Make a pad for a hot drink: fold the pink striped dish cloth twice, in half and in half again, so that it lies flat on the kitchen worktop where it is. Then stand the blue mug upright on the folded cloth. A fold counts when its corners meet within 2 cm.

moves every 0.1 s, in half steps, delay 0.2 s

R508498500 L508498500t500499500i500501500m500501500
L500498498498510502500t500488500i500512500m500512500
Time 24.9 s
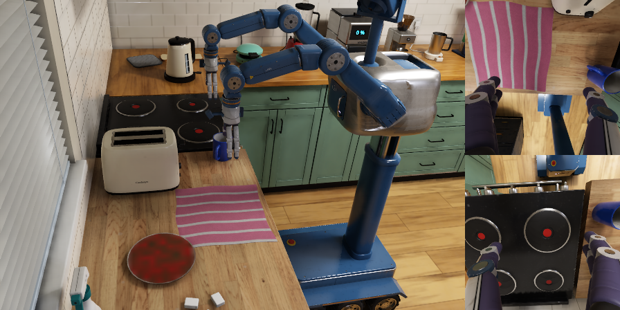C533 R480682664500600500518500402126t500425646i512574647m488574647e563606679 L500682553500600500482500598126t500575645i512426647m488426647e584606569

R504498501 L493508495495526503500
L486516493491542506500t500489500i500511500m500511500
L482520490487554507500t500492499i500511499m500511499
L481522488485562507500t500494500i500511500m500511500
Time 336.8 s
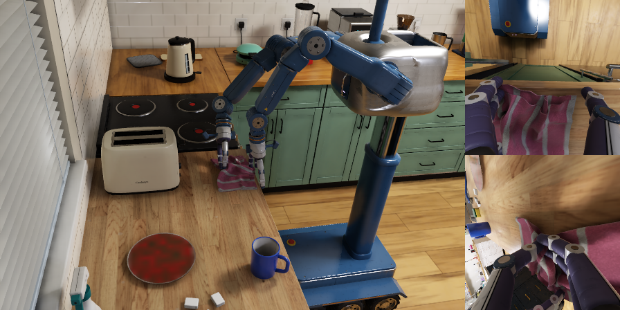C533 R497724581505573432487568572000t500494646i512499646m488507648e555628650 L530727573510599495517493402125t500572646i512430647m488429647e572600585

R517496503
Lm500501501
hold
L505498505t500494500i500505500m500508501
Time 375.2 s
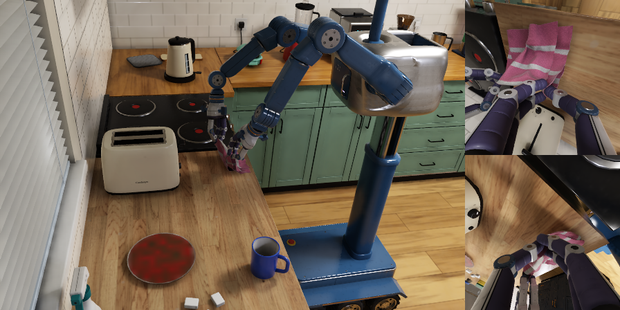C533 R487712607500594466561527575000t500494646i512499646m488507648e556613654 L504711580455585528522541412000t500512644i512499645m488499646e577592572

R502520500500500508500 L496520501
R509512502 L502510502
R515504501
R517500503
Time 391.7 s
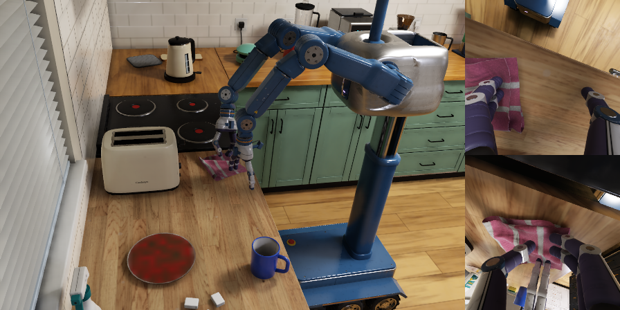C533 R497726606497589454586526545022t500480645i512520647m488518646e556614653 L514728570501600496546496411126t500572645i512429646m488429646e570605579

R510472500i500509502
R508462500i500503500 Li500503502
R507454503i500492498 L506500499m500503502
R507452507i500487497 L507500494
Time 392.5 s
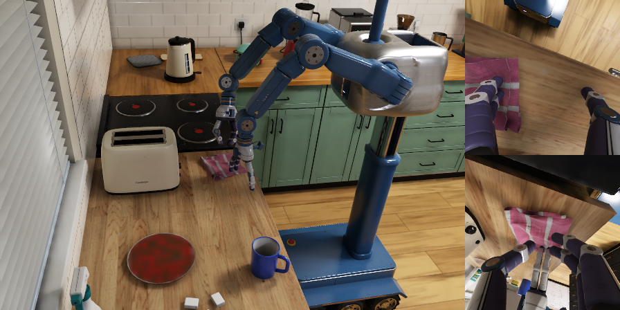C533 R497713609497589454586526545022t500480645i512521648m488518646e560604654 L515728568501600496546496411125t500572645i512429647m488429647e570605578

L516502468i500503500
L516502468
L514502471i500502500
L513502475
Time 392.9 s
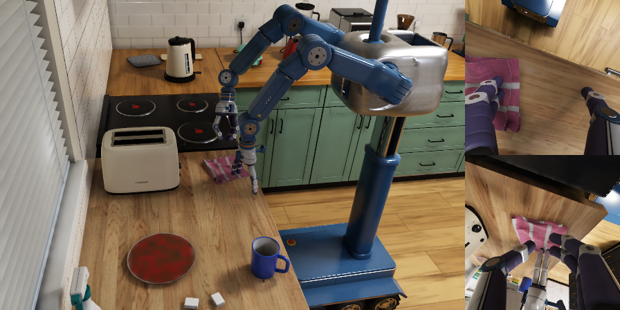C533 R497710611497589454586526545021t500480645i512519647m488518646e560601655 L518728561501600497546496411124t500572645i512431647m488430647e571604572

Lm500504500
L507500494i500501500
hold
hold
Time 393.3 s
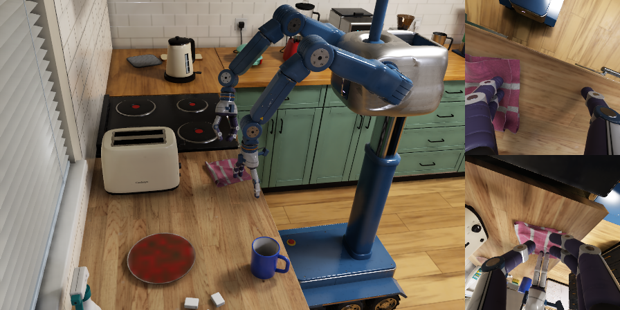C533 R497710610497589454586526545021t500480645i512519647m488518646e560601655 L519728558501600497546496411124t500572645i512430647m488430646e571603569

R512486518503494504500 L501500485498510498500m500502501
R519472541509486506500 L498500472498522500500i500501501
R523460561514480509500 L498500462498528500500i500501501m500502501
R525454572517476511500 L499500457498530498500
R524450579519474512500 L501500457498526498500
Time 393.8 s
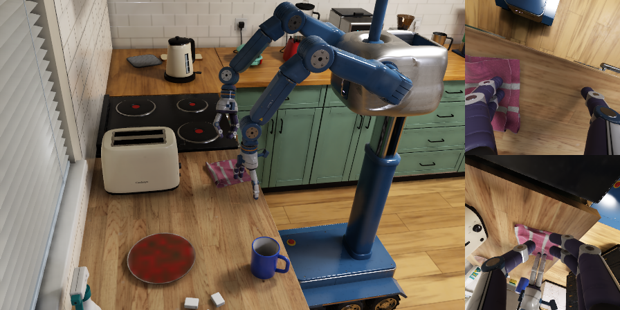C533 R498708615497590457583526549021t500480645i512518647m488518646e562598656 L518728556501600496540496408125t500572645i512430646m488430646e571604567

R525450581519474512500 L501500455498522500500m500502502
R525450581519474512500 L501500453498520500500
R525452581521474512500 L501500453498518500500
R524452579521474512500 L499500455498518498500
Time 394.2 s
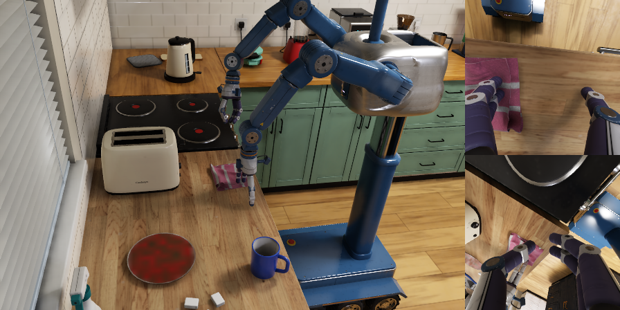C533 R501698631495594468571526566021t500480645i512518647m488518646e567586663 L517728547500600496522496402125t500572645i512429646m488430646e572605561

R524454575521476512500 L500500459498516498500
R521460563516480509500 L499500464498516500500i500503501
R516470548513484505500 L499500467498512500500m500504501
R510484527 L501500477498508500500
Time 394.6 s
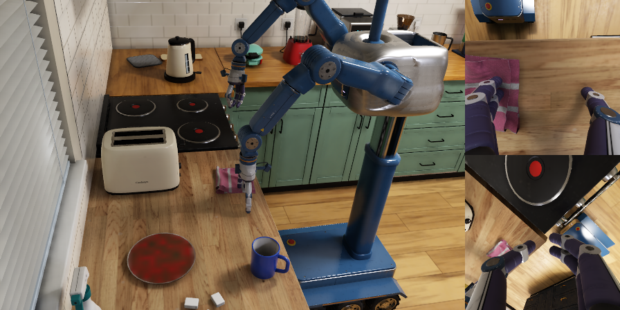C533 R505689648491597480555522580021t500480645i512518647m488518646e574575671 L516728538500600497509496400126t500572645i512429647m488429647e573607554

R506494509504496501500
Lm500503500
hold
hold
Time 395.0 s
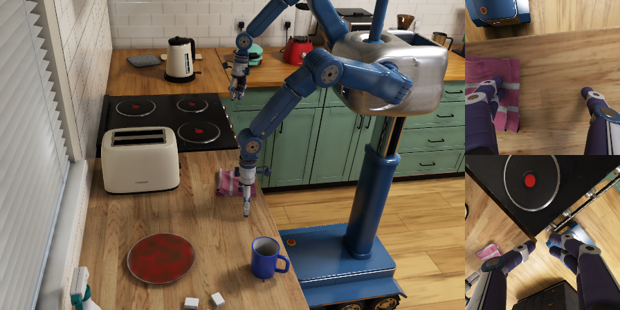C533 R507685655490598485548518586021t500480645i512518647m488518646e578571675 L516728534500600497503497400125t500572645i512430647m488430647e574608551

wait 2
Li500501501
Lm500502501
Li500501500
R504498497
Lm500502501
L504496499
L504488499
L502480500
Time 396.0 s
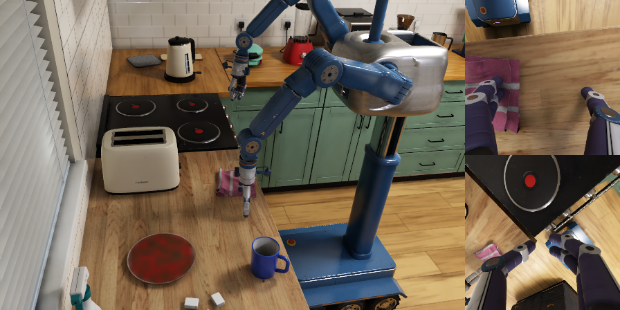C533 R507685655490598485548518586021t500480645i512518647m488518646e577571674 L516728534500600497503497400125t500572645i512430647m488430647e574608551

R506498499 L500470500i500499500m500499500
L494466499498498498500i500499500
L481466498498496498500m500498499
L471478498498496500500
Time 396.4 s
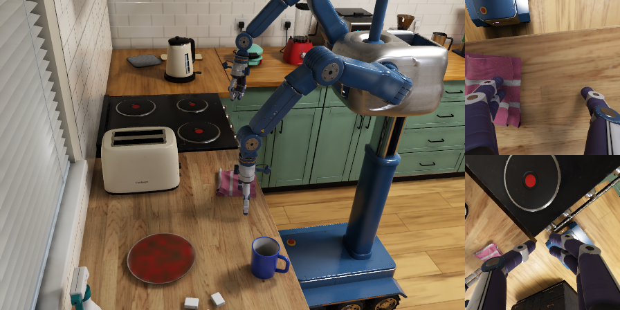C533 R507685655490598485548518586021t500480645i512518647m488518646e578571674 L515725534500600496503496400124t500572645i512430647m488431647e575606552

L471496498498496500500
L479512496
L491524498
L502528498500498500500
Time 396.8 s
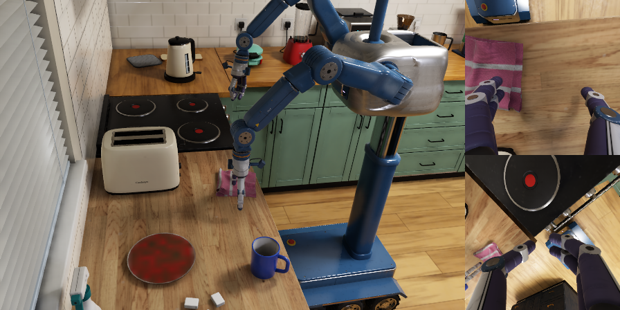C533 R507685655490598485548518586021t500480645i512518647m488518646e578571674 L509720534500600495505495400125t500572645i512429647m488430647e573608554

L506526499
L508520500
L508512500
hold
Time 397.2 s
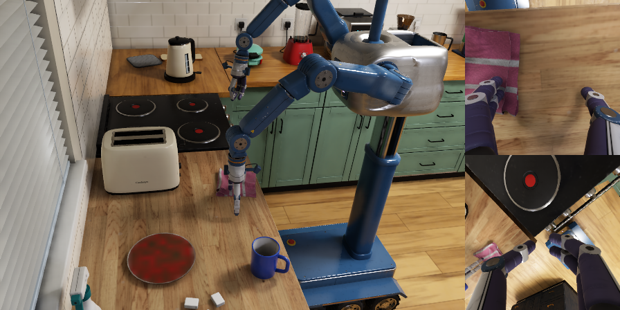C533 R507685655490598485548518586021t500480645i512518647m488518646e578571674 L507726533501600495506495400125t500572645i512429647m488429646e571614554

hold
hold
L509502486498496498500
L515502472498492498500
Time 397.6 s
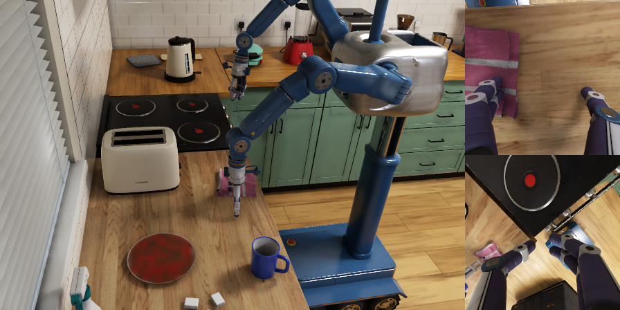C533 R507685655490598485548518586021t500480645i512518647m488518646e578571674 L507728534501600496506496400125t500572645i512429647m488429646e571615554

L517502462498488500500
L520502457498486500500i500503501m500502501
R504498497 L519502453498488498500i500504501
L521502451498488498500
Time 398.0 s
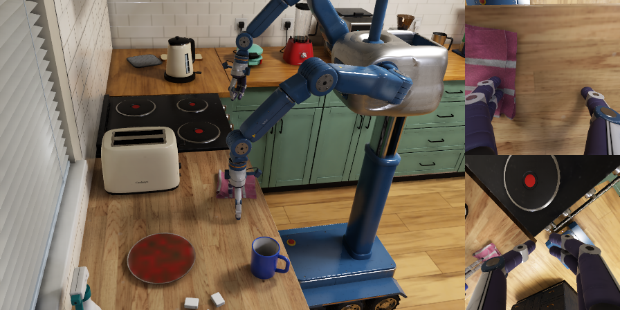C533 R507685655490598485548518586021t500480645i512518647m488518646e578571674 L508728528501600496512496401126t500572645i512427646m488428646e572616550

L521504451498488498500i500505501m500503501
L523504450497488496500m500503501
L525504452497490496500
L525506454497490496500i500504502
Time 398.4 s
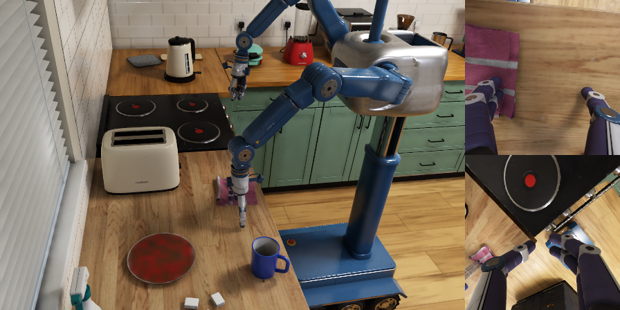C533 R507685655490598485548518586021t500480645i512518647m488518646e577571674 L510728520501600496519496402126t500572645i512428646m488428646e574618546

L528508457499490496500m500503501
L529510463499492496500
L530510469499494494500m500504502
L532512475499494494500
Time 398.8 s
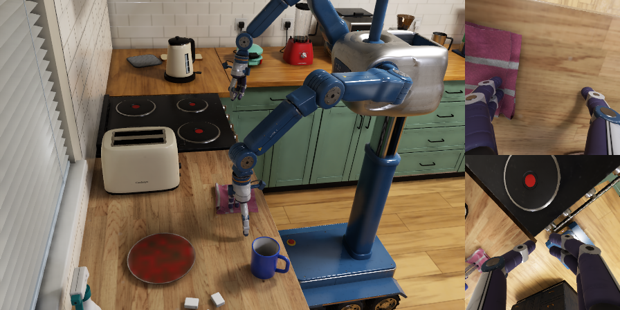C533 R507685655490598485548518586021t500480645i512518647m488518646e577571674 L511728510502600496526496404126t500572645i512429646m488429646e575622541

L530512488
hold
hold
L531512510501500494500i500504501
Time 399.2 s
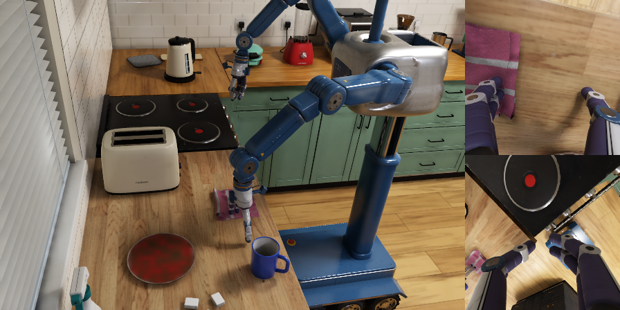C533 R507685655490598485548518586021t500480645i512518647m488518646e577571674 L511728503502600496529496405125t500572645i512429647m488429647e576625538

hold
Li500503501m500503500
Lm500502500
Li500502501
Lm500501500
L531504510i500501501
L529488510m500501500
L526470509497498496500m500499500
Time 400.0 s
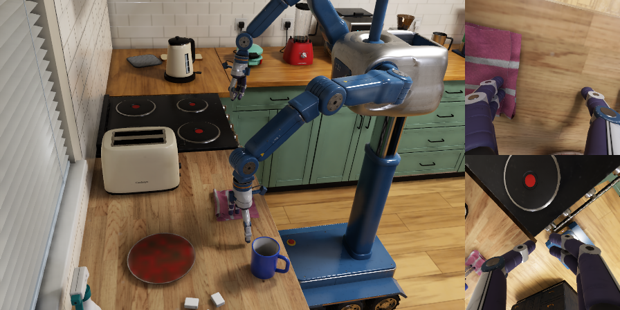C533 R507685655490598485548518586021t500480645i512518647m488518646e578571674 L511727503502600496529496404124t500572645i512431647m488431647e576625538

L527456511495496497500i500499499
L529454510487490497500i500498499m500498500
L526456509475484497500
L527464511469480498500
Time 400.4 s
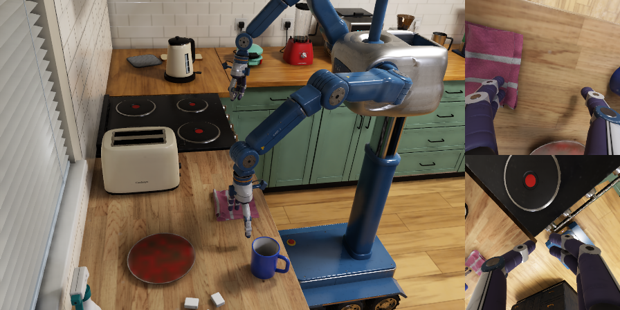C533 R507685655490598485548518586021t500480645i512518647m488518646e578571674 L511721503501600494530494405123t500572645i512432648m488430647e578618538

L525470511467482501500
L524470509466484503500
L522470508464484505500
L524472507463486508500
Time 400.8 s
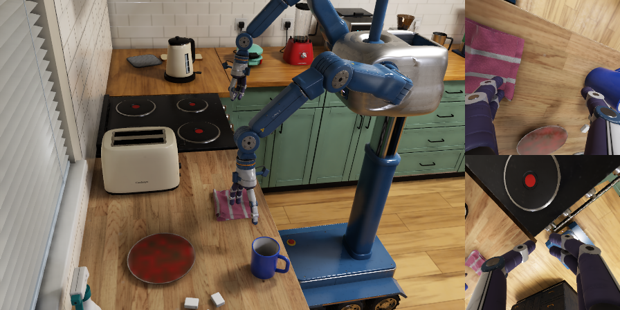C533 R507685655490598485548518586021t500480645i512518647m488518646e578571674 L514713504503597475541476412125t500572645i512430647m488429647e579607543

L524476507463488510500
L522480508464490512500
L520484508464492512500
L520490508466496511500
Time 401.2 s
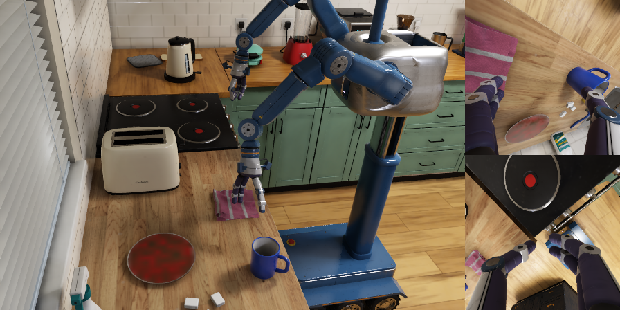C533 R507685655490598485548518586021t500480645i512518647m488518646e578571674 L517707506502588452550457425125t500572645i512430647m488429647e579599550

L522492508464498514500
L522496508464500515500
L522500508467502517500
L522504508470504521500
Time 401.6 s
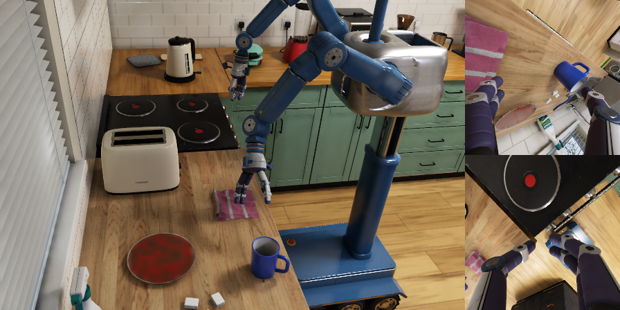C533 R507685655490598485548518586021t500480645i512518647m488518646e578571674 L520705507497573431556445439125t500572645i512430647m488429647e577597558

L522508506470508523500
L522512506475510526500
L522514506479510527500
L521516504484512530500
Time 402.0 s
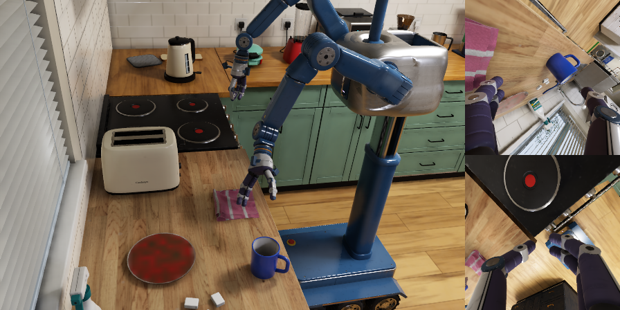C533 R507685655490598485548518586021t500480645i512518647m488518646e578571674 L523705508485554417562440450125t500572645i512430647m488429647e573600564

L521518504486514533500
L521520504493514534500
L519520504497512535500
L517520503501512535500
